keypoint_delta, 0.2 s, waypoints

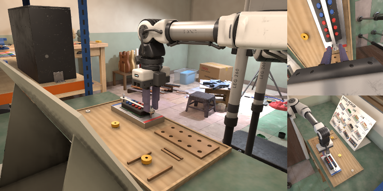R 25 249 626, 0 100 0, 77 0 64, 24. Camera 316, 0 32 95, 100 -1 0

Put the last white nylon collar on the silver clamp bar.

R493482503
